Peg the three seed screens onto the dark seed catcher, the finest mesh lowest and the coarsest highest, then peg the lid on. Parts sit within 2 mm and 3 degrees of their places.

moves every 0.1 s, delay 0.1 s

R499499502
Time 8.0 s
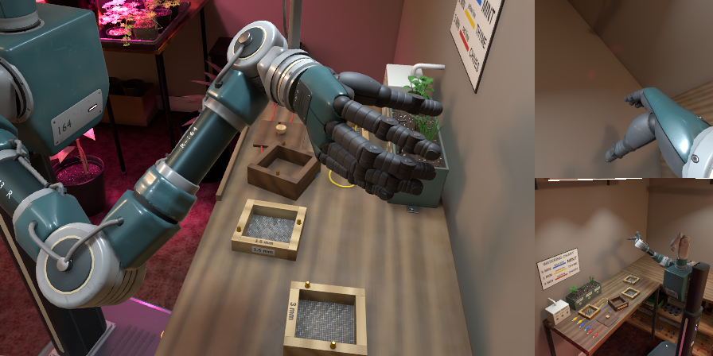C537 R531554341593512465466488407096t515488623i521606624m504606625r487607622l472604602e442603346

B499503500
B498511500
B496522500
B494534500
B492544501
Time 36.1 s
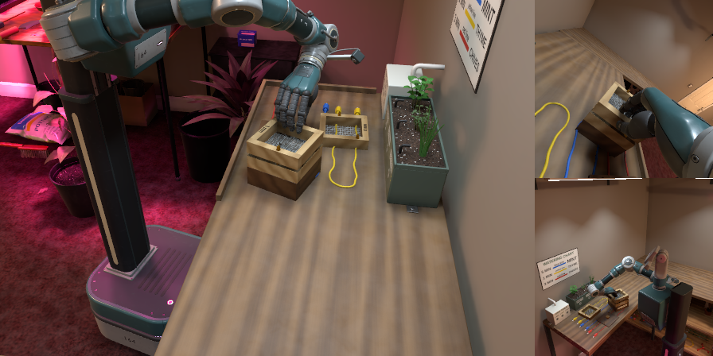C537 R514637484486593466463463415011t516541624i522568628m504566627r488572622l472574609e479560474

R499504500
R499502500
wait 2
Rt500503499i499493499m500493498
Rt500499500i500499500m500499500
R499500501i500501500m500501500r500501500l500501500
R499500501t500499500i500502500m500502500r500502500l500502500
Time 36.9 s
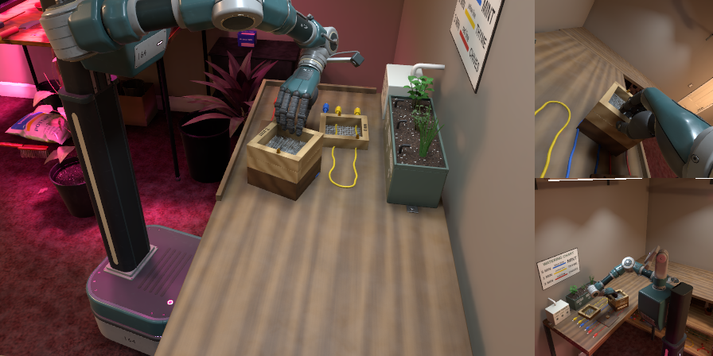C537 R513638484485593466463463415013t516539625i522569628m504567627r488572622l472574609e479562473

Ri500502499m500503499r500503500l500503500
Rt500498499i500503499m500503499r500504500l500504500
Rt500488499i499503498m500506499r500508500l501506500
R499496500t499481499i499505498m500510499r500512500l500513500
R499491500t499479500i499507498m500514499r500515500l500515498
R501483502501500499500t499487500i500505499m500509499l500510498e497488501
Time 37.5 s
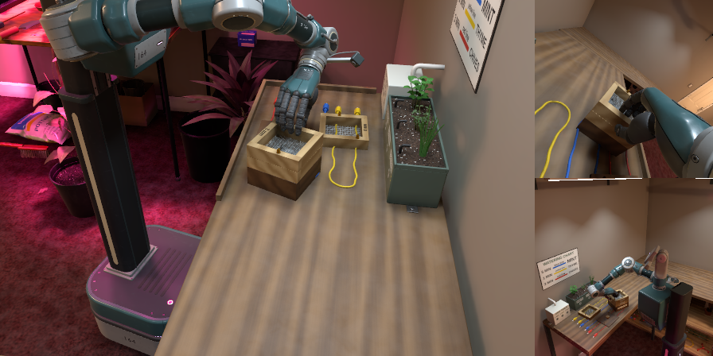C537 R513638484485593466463463415029t516530624i521573626m504574626r488581622l472583609e479562473

R504477504501498498500m500503500r500504499l500502499e496483503
R509479508501494495500m500497500r500498499l500499500e497487503
R516487513502490492500i500499500m500496500r500496500l500499500e500498500
R522494517503488490500m500495500r500496500l499501500e502508498
R524498517504488490500r500496500l499500500e503513496
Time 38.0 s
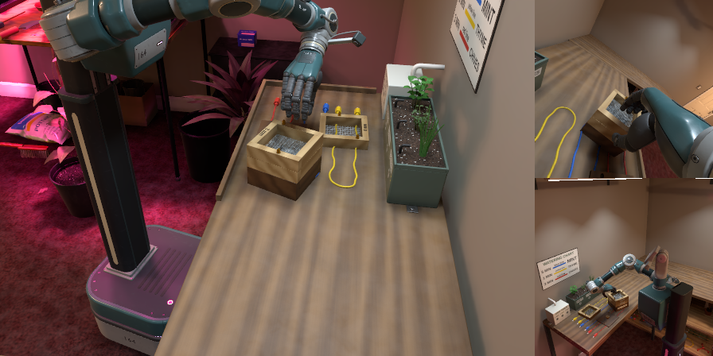C537 R518629487494594467467467411048t515517624i521578625m504580625r488589621l473587610e478556473

R524500517505488489500r500496500l500497500e504516495
R524500517505488489500r500495500l500495500e503516494
R524502518505488489500r500495500l499499499e503520494
R525505517506488489500r500495500l499498499e504524494
R525513516506488489500r500496500l500498500e504530494
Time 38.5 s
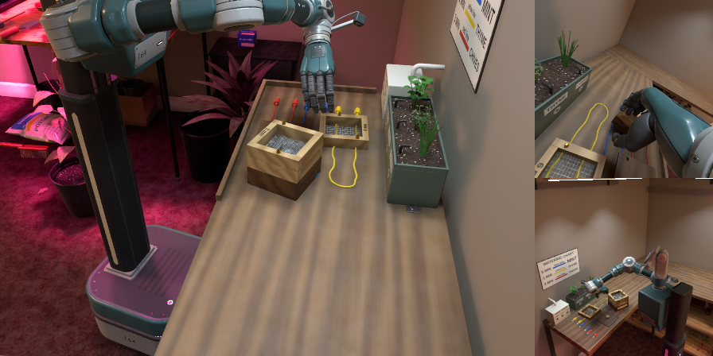C537 R533629497519595477483480404046t515516624i521577625m504577625r488582621l473583610e480564471

R523524515506489490500r500497500l500496500e503537494
R517531513505492492500e503543497
R510531508503495495500l500498500
R504526503e498535498
R500518501e498529499
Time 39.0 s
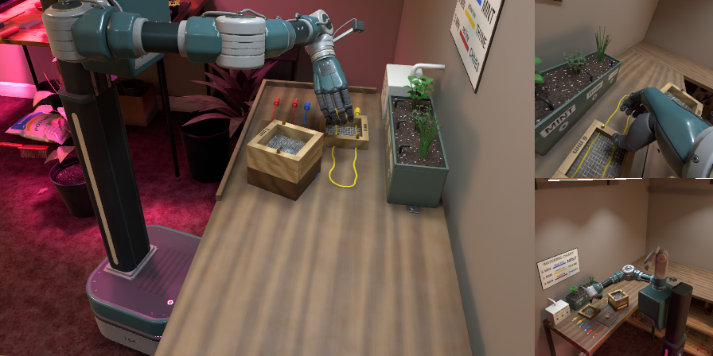C537 R544641504535593490497490400045t515517624i521577625m504577625r488578621l472580609e481582469

R498512500e498519499
R499505500e499511500
Re499508500
hold
hold
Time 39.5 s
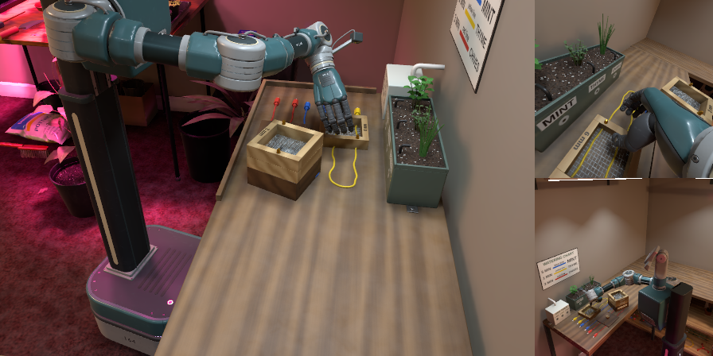C537 R544647504536593490498491400045t515517624i521577625m504577625r488578621l472580609e480592469

hold
R499507501t500504500i500495500m500495500r500495500l500496500
R498515501501499500500e497520500
R498521501t500504500l500496500e495527500
R498522500t500504500m500499500r500498500e495525502
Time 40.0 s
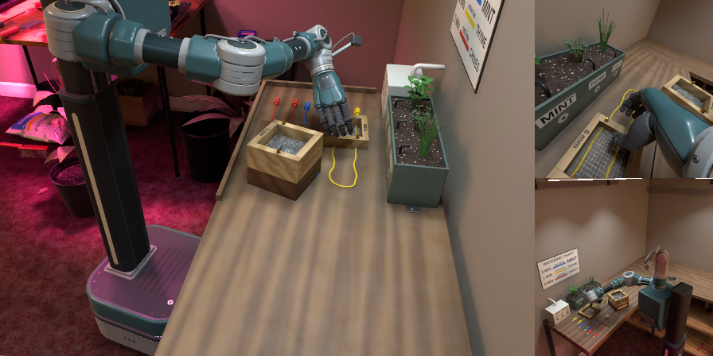C537 R544650504536593491498491400039t515519624i521574625m504573625r488574621l472577609e479595469

R499517501t501511498i499495499m500498499e497516504
R499512501t500501500i500499500m500499500
R499506501m499500500
Rm500501500
R500500500i500501500
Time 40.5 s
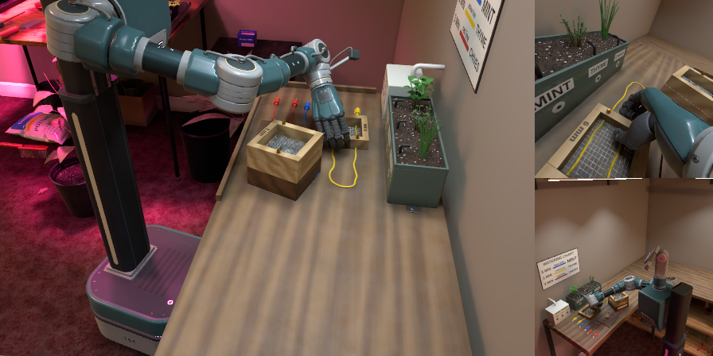C537 R544658504536593492499492400032t515524624i521571625m504571625r488573621l472575609e478603469

R500500500
hold
hold
Rt500514500i501494501m500493501
Rt500517499
Rt501518499i501494501m500492501
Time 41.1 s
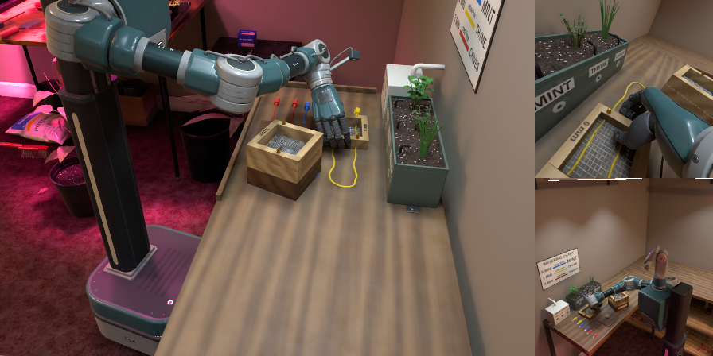C537 R544658505536593492499492400026t515528624i522569626m504569626r488573621l472575609e478603470

Rt502516497i500494500m500495499
Rt503518495i499494500
Rt504523492m500496499
Rt504525490i499493500m500493498
Rt504525490i499491499m500489497
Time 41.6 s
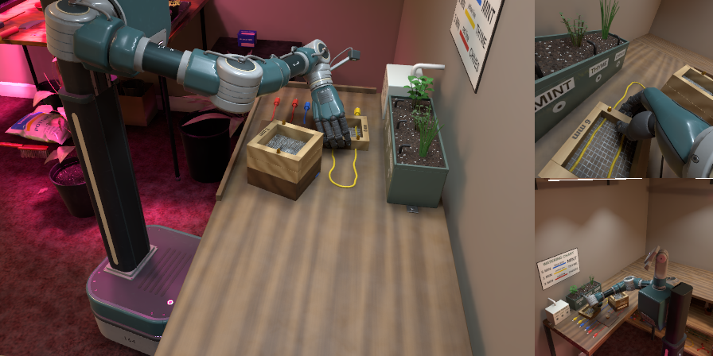C537 R544658505536593492499491400011t516542624i522569628m504567627r488573621l472575609e478603470

Rt503525489m500487495
hold
hold
R499494500
R499487500
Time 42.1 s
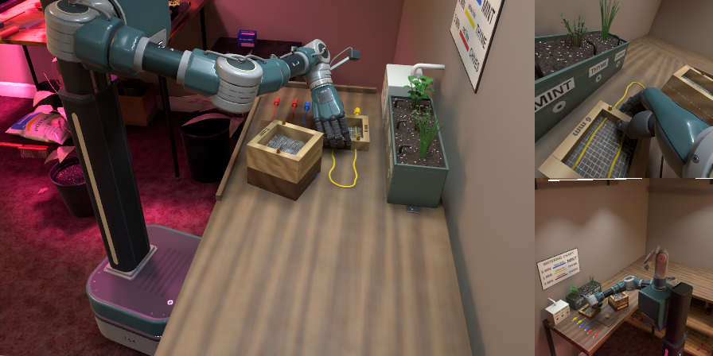C537 R544658505536593491499491400010t516543624i521570629m503567627r488573621l472575609e478603470

R499475499500499500500
R498465498500496500500
R497457495500491499500
R497454491500486499500e498472469
R497460489500482500500e495472465
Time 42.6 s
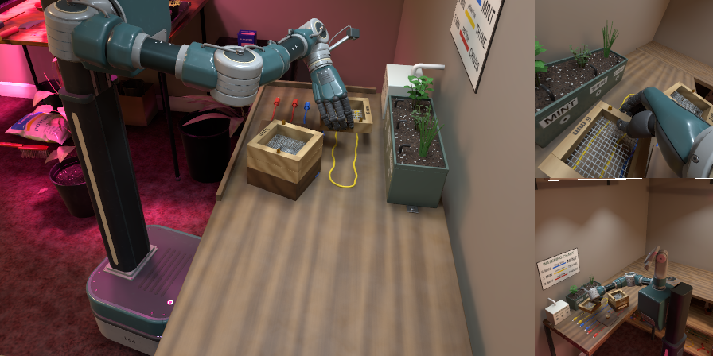C537 R544642503537593495508491401010t516543624i521570629m503567627r488573621l472575609e478596464

R497469488500481500500e492478465
R497477489500481500500e490483467
R497481490500481500500
R497484491500481500500
R497487492500481500500
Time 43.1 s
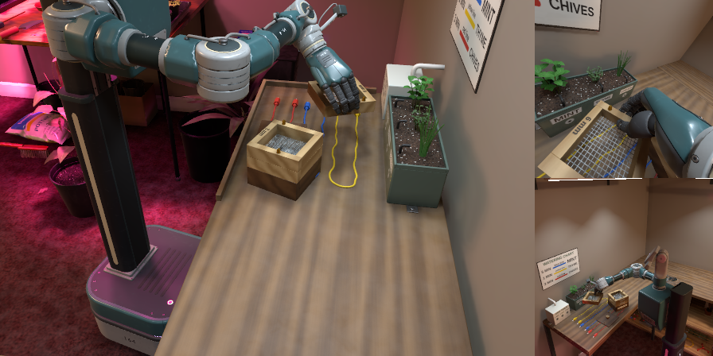C537 R542628497536593507542491409010t516543624i521570629m503567627r488573621l472575609e474585446

R496489493500481499500
R496490493500481499500
R496491493500481500500
R496493493500481500500e482493475
R496494494500481500500
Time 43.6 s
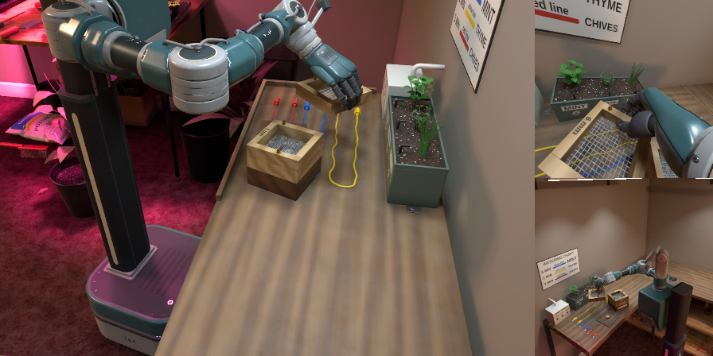C537 R541623493531593520570491430010t516543624i521570629m503567627r488573621l472575609e466582431

R496494495500481500500
R495495496500481500500
R494496496500481499500
R494497496500482499500
R494498496499482500500
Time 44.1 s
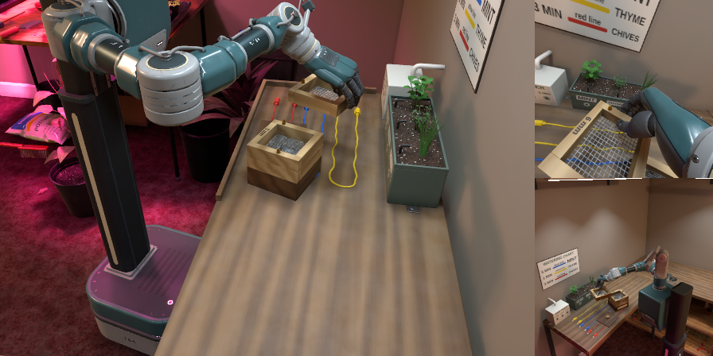C537 R538621491523593529590490458010t516543624i521570629m503567627r488573621l472575609e456581420

R494498496499481500500e484497486
R493498497500481500500e484497486
R492498497500481500500e485499488
R492499497500481500500e487500489
R492499497500481499500e488500491
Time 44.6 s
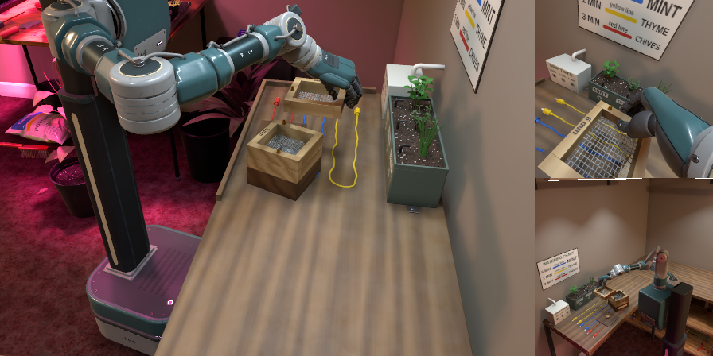C537 R534620488511593535599490496010t516543624i521570629m503567627r488573621l472575609e446580412

R491500497500481500500
R490500497500481500500
R490499498499481500500
R490499498499481500500
R489499498500481500500
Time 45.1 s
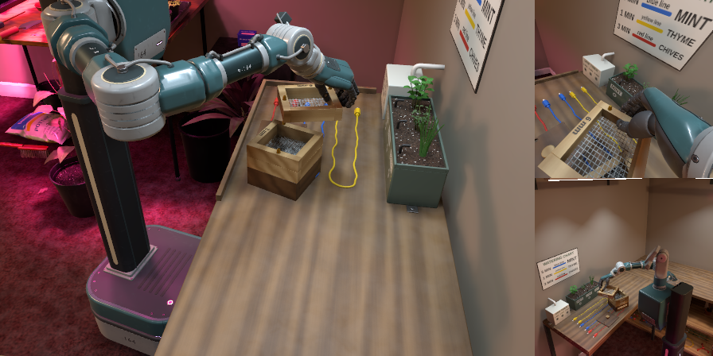C537 R529620487499593537596490527010t516543624i521570629m503567627r488573621l472575609e442581409

R488500498500481500500
R488500497499481499500
R487500497499480499500
R487500497500480500500
R486500498500481500500
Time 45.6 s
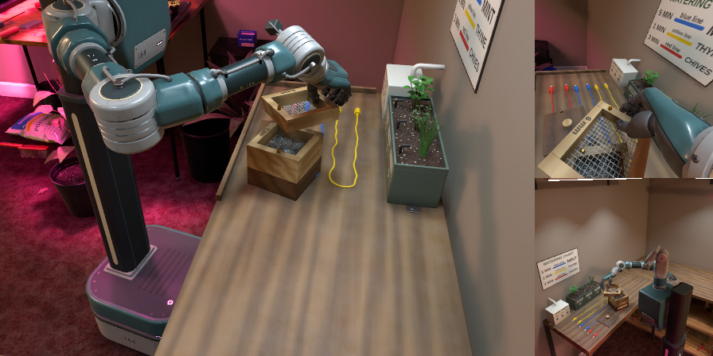C537 R522620484487593535580489559010t516543624i521570629m503567627r488573621l472575609e441586408

R486500497499481500500
R485500497499481500500
R485500497499481500500e504503503
R486500497500483500500e505500503
R489500497500486501500
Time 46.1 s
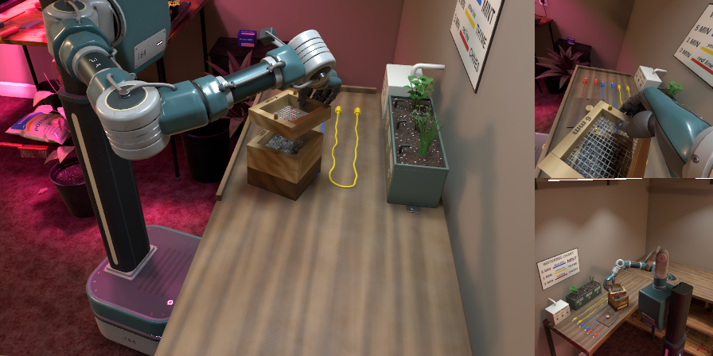C537 R514621482477593528555489582010t516543624i521570629m503567627r488573621l472575609e442590410

R491501498499489501500
R493502499499492500500
R495503500500495500500
R497503500500497500500
R498502500
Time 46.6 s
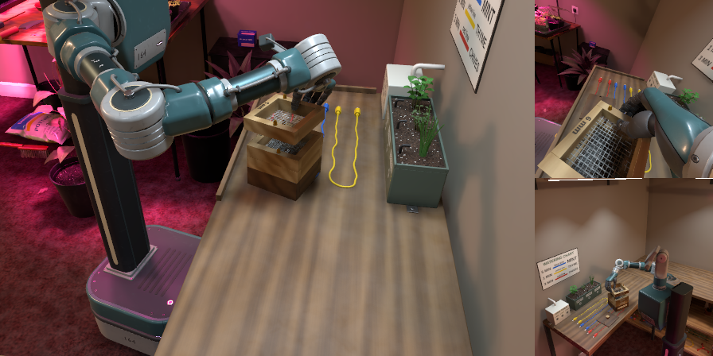C537 R511622480472593525542488590010t516543624i521570629m503567627r488573621l472575609e443590411

R499501501499499500500
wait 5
R499499502
hold
hold
hold
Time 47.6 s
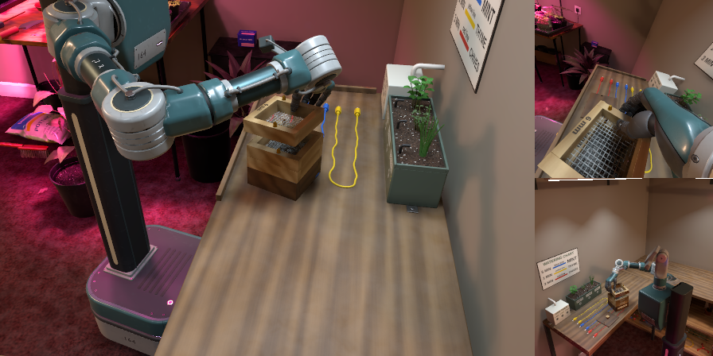C537 R510622480472593524540489591010t516543624i521570629m503567627r488573621l472575609e444591411

R501501502500499501500
R502503502501498502500
R502507503501497503500
R501509502501497503500
R500509502
R499507501500499501500
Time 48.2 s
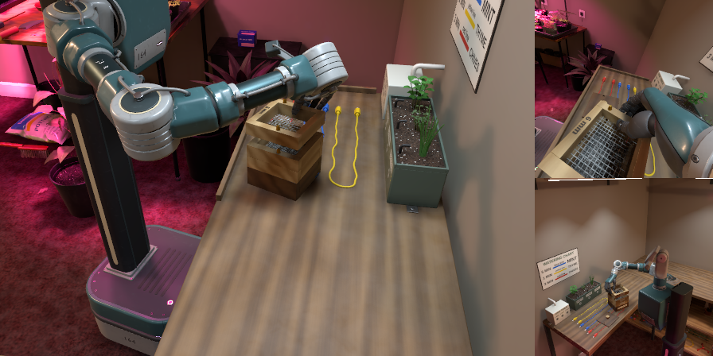C537 R511625481468592524537489592010t516543624i521570629m503567627r488573621l472575609e446593413

R499503501
hold
hold
R499500501499499500500
R499502500
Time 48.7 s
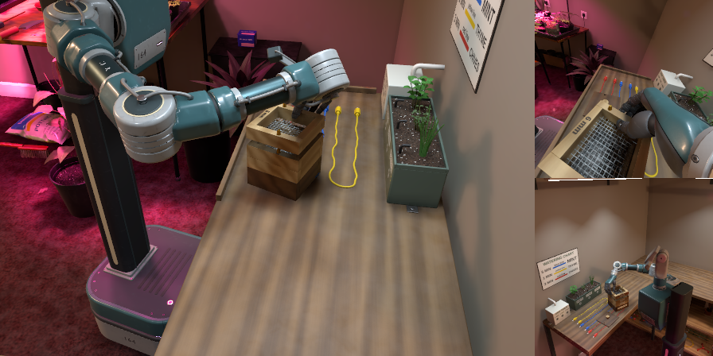C537 R511627481467591524536489592010t516543624i521570629m503567627r488573621l472575609e446594413

R499503500
R499504501499500500500
R499504502
R499505502
R499505502
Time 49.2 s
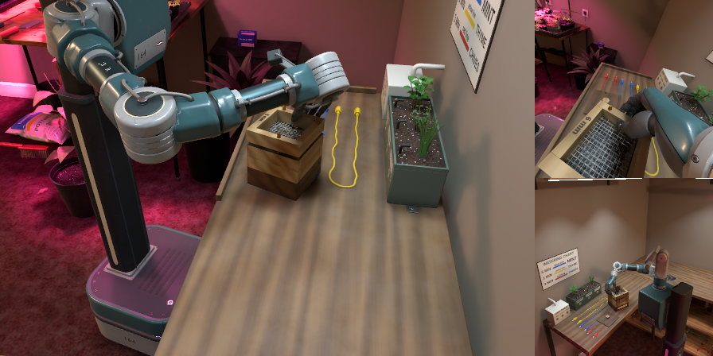C537 R511629480467591523536490593010t516543624i521570629m503567627r488573621l472575609e447594414

R500504501
R500503501
hold
hold
Rt500503498i500492498m501490496
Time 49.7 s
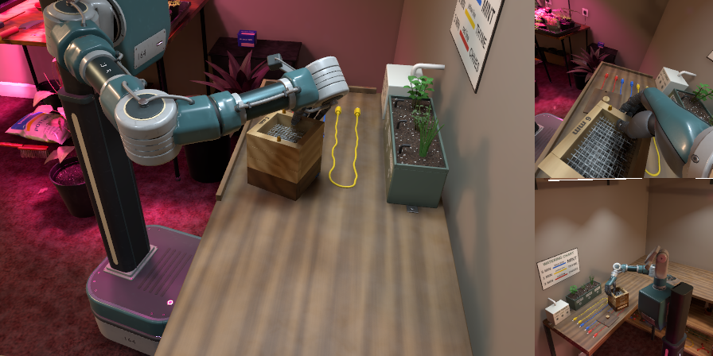C537 R511631480467591523536490593010t516543624i521570629m503567627r488573621l472575609e446595414

Rt500501500i500497500m500497499
Rt500500499i500501500m500501500r500501500l500501500
Rt500501499i500503500m500503500r500502500l500502500
Rt500500499m500503500r500503500l500503500
Rt500499500i500503500m500503500r500503500l500503500
R499499502t499493500i499504499m500505500r500506500l500506500
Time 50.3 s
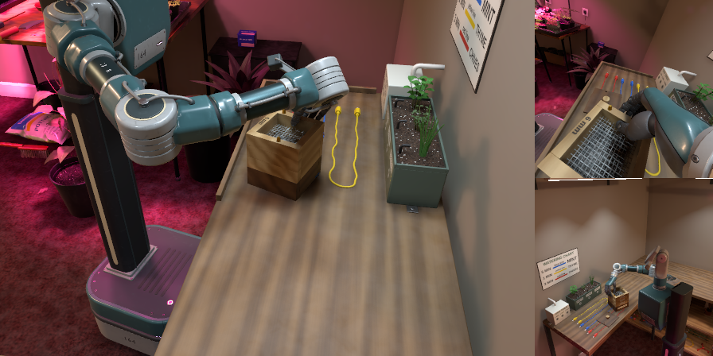C537 R511631480467591523536490593014t517541624i521572628m504569626r488574621l472577609e447595414

R499495502500500499500t499485500i499503498m500508499r500510500l500510500
R499488502t499480501i500505498m500512499r500515500l500513499
R498478504500501498500t499482500i500505498m500511499r500514500l500512498
R497469509498502496500i500503499m500506500r500508500l501506498e499482496
R494469517496504492500i500500499m501500500r500501500l501501500
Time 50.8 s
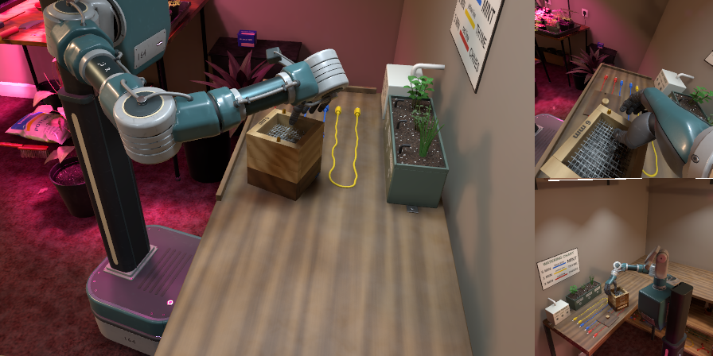C537 R511625481469592523536489593045t515520624i521578626m503582625r488592622l472593608e446591413

R492477526494506487500t500498500m501497500r500497500l500499500
R490486531493507485500m500496500r500496500l500498501
R491492532492508485500m500496500r500495500l500497501
R491496532491508485500r500495500l500496501
R491498533491508485500r500495500l500496501
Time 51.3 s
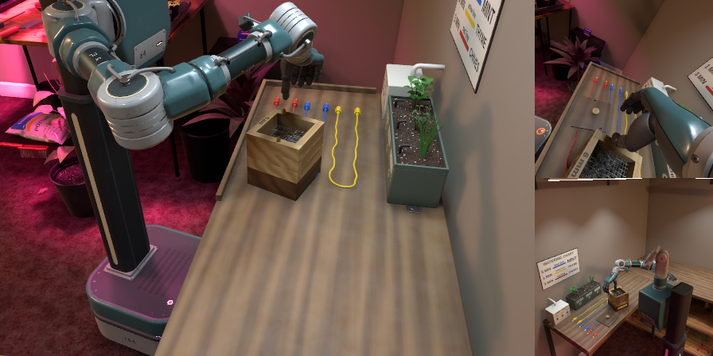C537 R508616493491599514544491589046t515517624i521577625m504579626r488589622l473591609e444584410

R491501533491507485500r500496500l499499500
R490506533491507485500r500496500l500497500
R491516532490507486500r500496500l500495500
R492528532490507486500r500495500l500496500
R493539527492507488500l500497500e525514521
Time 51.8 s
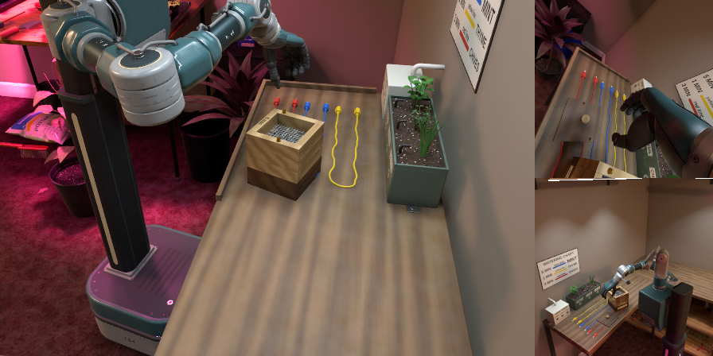C537 R504619509519598495553494584046t515517624i521577625m504578626r488582622l472585609e450577415

R495547520494505491500l500497500
R497546512496503494500
R499540507
R499529503
R499520501
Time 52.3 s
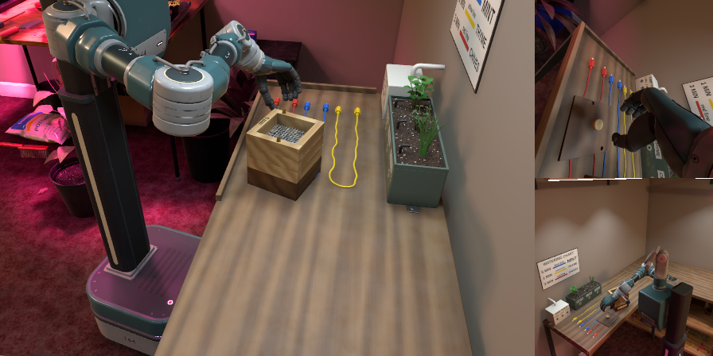C537 R503641517532593484559494581046t515517624i521577625m504578626r488578622l472580609e459590424

R500512501
hold
R500501501
R500500501
hold
hold
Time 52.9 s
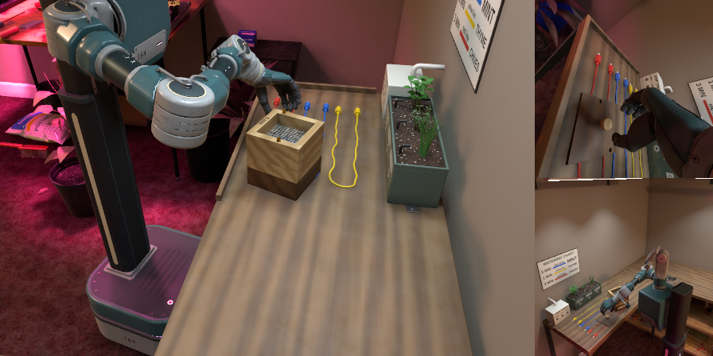C537 R503648518532593484559494581046t515517624i521577625m504578626r488578622l472580609e458594424

R499501501m500499500l500501500
R499507501499501500500t500502500i500499500r500497500l500498500
R500514500t501508499i500496499m500497499
R500519500t500502500i500499500m500499500r500498500e497511500
R500521500500501500500t500508499i500496500m500497499e497512501
R499518501t500497501i500500501m500500501e498510501
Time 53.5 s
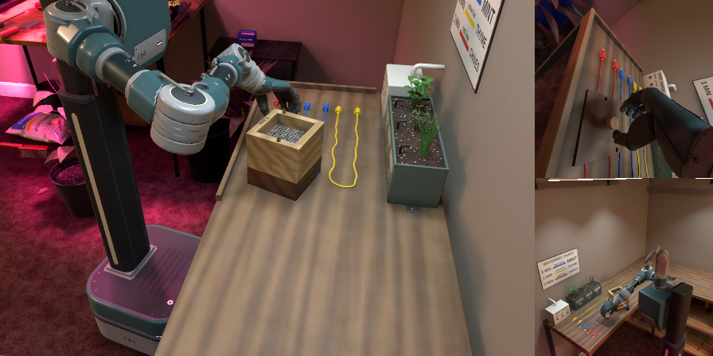C537 R503654517531593483560495580039t515521624i521575625m504576625r488576622l472578609e458598425

R499512501
R500506501i500501500m500501500
R500503501t500498500
hold
hold
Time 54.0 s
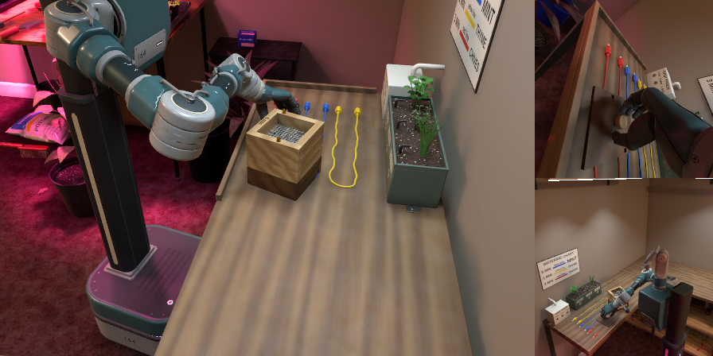C537 R503659517531593483560494580041t515519625i521575625m504575625r488576622l472578609e457601425

hold
Rt500507500i500492500m500493500
Rt499516500i501494501m499493502
Rt500516500i501494501m499493502
Rt500512500i501494501m500492501
Rt501512499i500494501m501490499
Rt501517496m501489497
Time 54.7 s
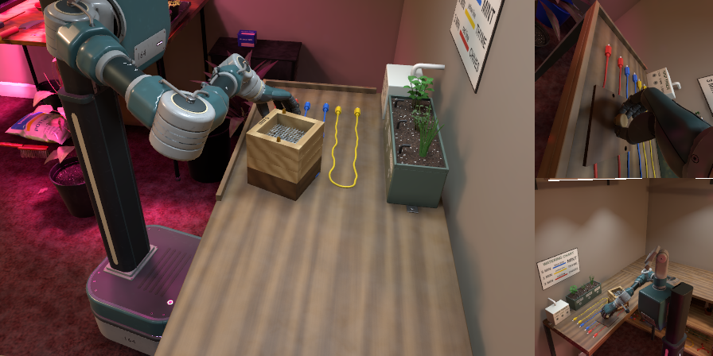C537 R503659517531593483560494580022t515532625i522569627m503568627r488576622l472578609e457601425

Rt502521494i499493500m501489497
Rt501520494i499490498
Rt500519494i499490498
Rt499518495m500489496
Rt499517495
hold
R500500501
R500495501
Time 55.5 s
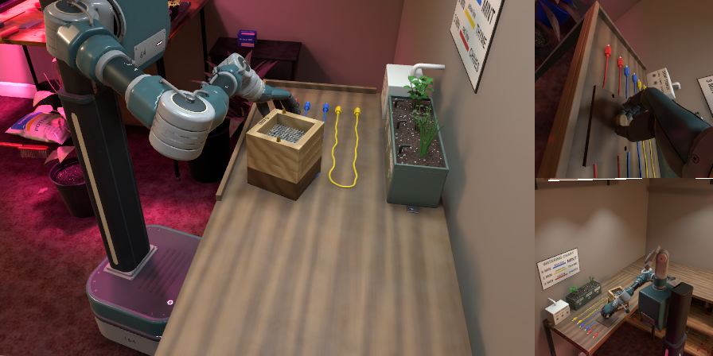C537 R503658517531593483560494580019t514533626i522568628m503566628r488576622l472578609e457601425

R499488501
R499475501500501499500
R499464501500502499500
R499454500500505500500
R499448499500508500500e507467500
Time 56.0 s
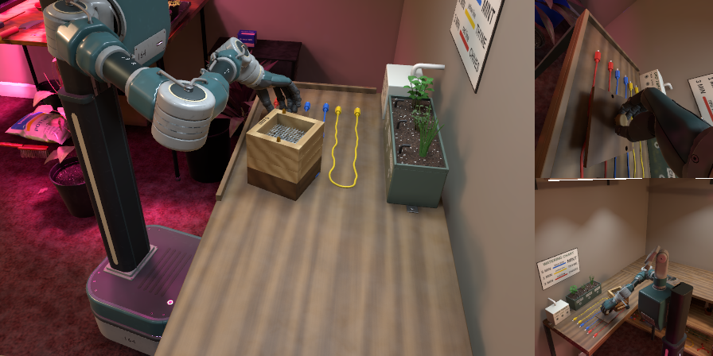C537 R503647517532593482562494578019t514533626i522568628m503566628r488576622l472578609e458596425

R499447497500512500500e508463503
R499450496500515500500
R499457495500518500500
R500464494500519500500
R500471494500519500500
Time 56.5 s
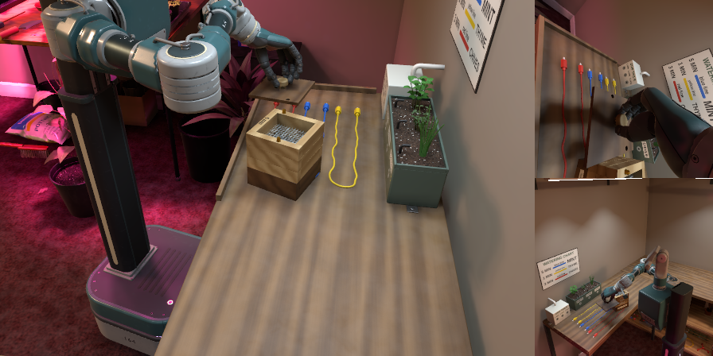C537 R502621514526593475580493559019t514533626i522568628m503566628r488576622l472578609e463579427

R500475494499519500500
R500479494499520500500
R501482494500520500500e507483513
R501485494500519500500e505480512
R501487494500519500500e502471512
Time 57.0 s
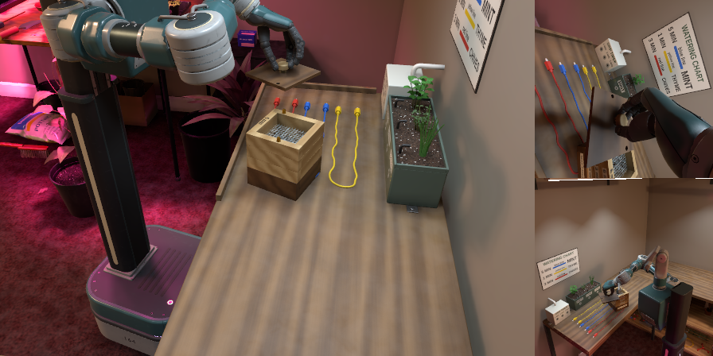C537 R503609509516593468596493527019t514533626i522568628m503566628r488576622l472578609e467570434

R500488494500519500500e499464513
R500489494499519500500e497461514
R501491494499519500500e495461515
R502492494500519500500e493463515
R501492494500519500500e492465516
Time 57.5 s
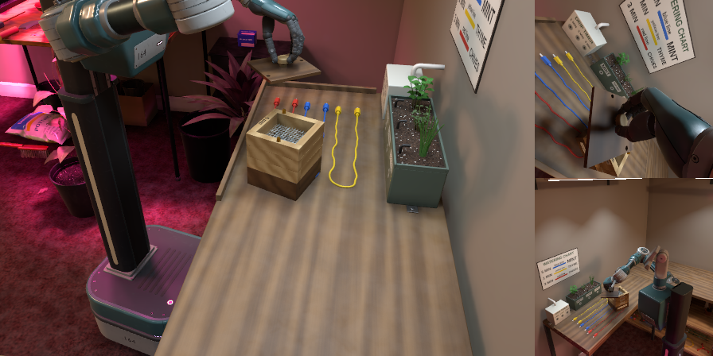C537 R503604505503593464599493492019t514533626i522568628m503566628r488576622l472578609e466552442

R501493493500519500500e492468517
R501494493500519500500e491470518
R501495493500519500500e491473518
R501496493500519500500e495483516
R501496493500519500500e497487515
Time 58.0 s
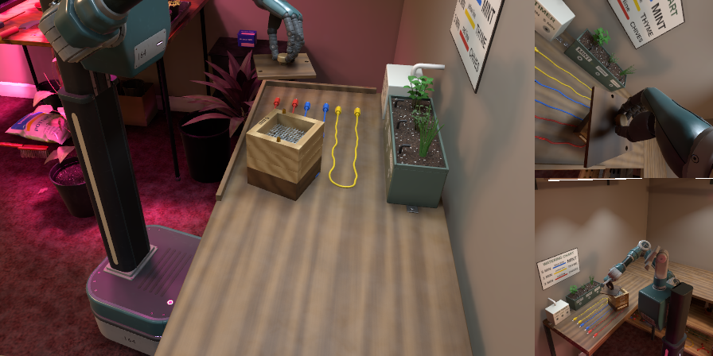C537 R503601501491593465590493458019t514533626i522568628m503566628r488576622l472578609e462535451

R502497493500519500500e497487515
R501497492499519500500e498490513
R501498492499519500500e497490514
R501498492500519500500e498491513
R501498492500519500500e501497509
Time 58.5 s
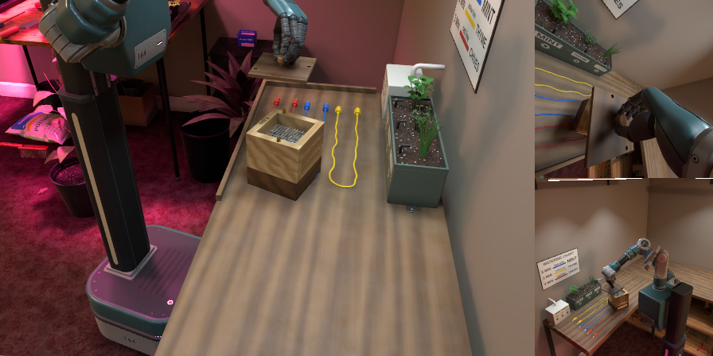C537 R504600496479593470570492429019t514533626i522568628m503566628r488576622l472578609e460528458

R501499491500519500500e503501507
R502500491500519500500e502500508
R502500491499519500500e503501507
R501500491499519500500e504504504
R501500491500519500500
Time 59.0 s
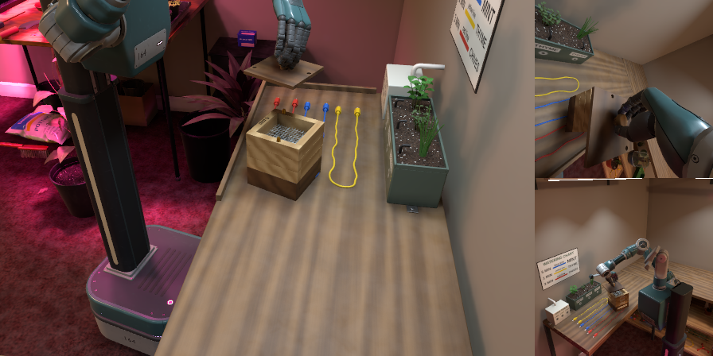C537 R505599491470593479540492409019t514533626i522568628m503566628r488576622l472578609e461527462

R501500491500519500500
R501500491500519500500
R500501490499519500500
R500501490499519500500
R500501490500519500500
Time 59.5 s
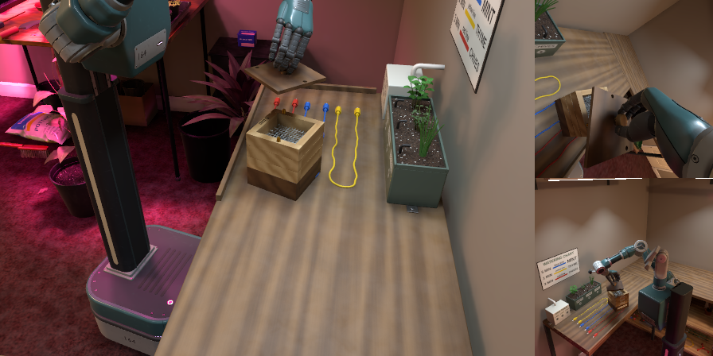C537 R505600486465593490506492401019t514533626i522568628m503566628r488576622l472578609e463531462

R501501490500520500500e503505498
R500502490500520500500e502502501
R500502491500519500500e501500503
R500503490500519500500e501501502
R500503490500519500500e502503500
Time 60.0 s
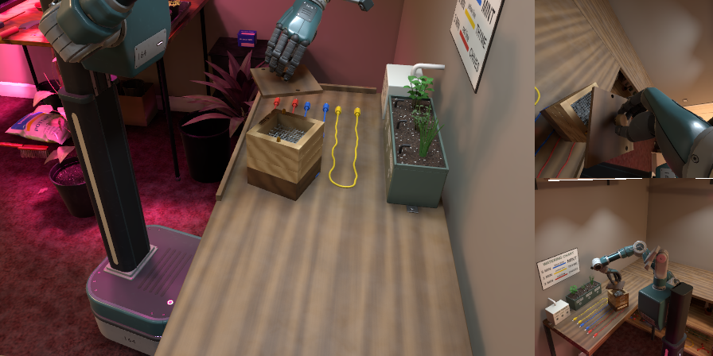C537 R506601481464593504470492405019t514533626i522568628m503566628r488576622l472578609e464532461

R500504490500519500500e502504499
R500505490499519500500e503505497
R499506490499519500500e503506495
R499507490500519500500e503507493
R499509490500519500500e503510490
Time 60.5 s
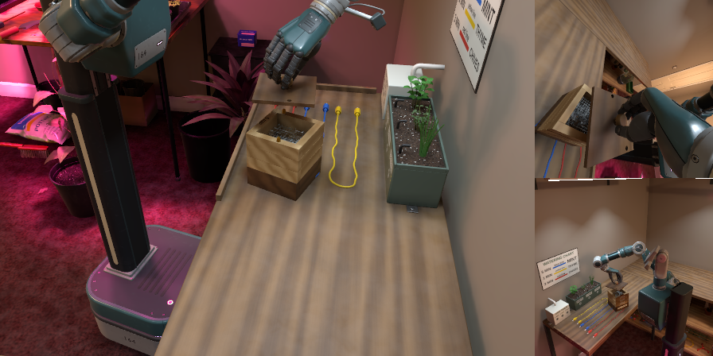C537 R506604475467593515439491421019t513533626i522568628m503566628r488576622l472578609e465534460

R499511490500519500500e504514485
R499514491500517500500e504518481
R499515493500514500500e504520480
R499517496500509500500e504520483
R499517498500505500500
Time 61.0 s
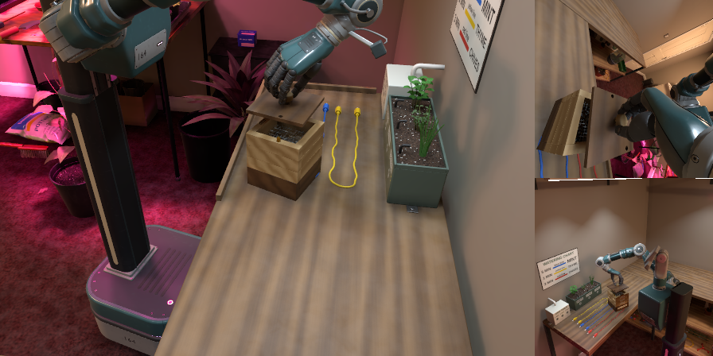C537 R506611471473593525418491443019t514533626i522568628m503566628r488576622l472578609e466541452

R499513500500503500500
R499508501
R499504501
hold
R500500501
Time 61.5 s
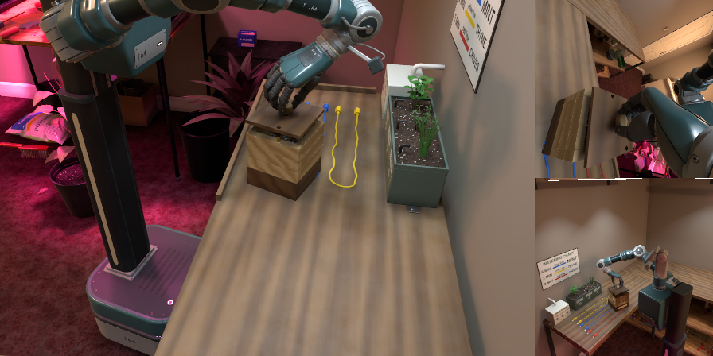C537 R506617470474593526416492446019t513533626i522568628m503566628r488576622l472578609e467545449

hold
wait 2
R499501501499502499500
R498504500498503499500
R498505500498502499500
R499505501
